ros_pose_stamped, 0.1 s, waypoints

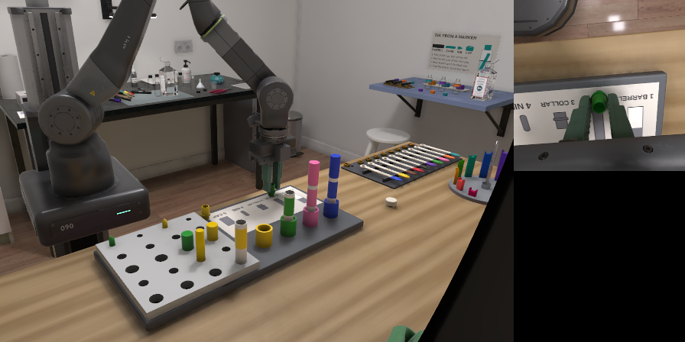R 342 378 49, 0 0 -100, -6 100 0, 19. Camera 1061 -174 464, -75 53 -39, 57 82 1
pose: {position: {x: 0.3424, y: 0.3785, z: 0.0485}, orientation: {x: 0.031, y: -1.000, z: 0.001, w: 0.003}}
gripper: {position: 0.0193}

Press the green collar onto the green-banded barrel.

pose: {position: {x: 0.3420, y: 0.3790, z: 0.0490}, orientation: {x: 0.027, y: -1.000, z: -0.002, w: 0.001}}
gripper: {position: 0.0081}
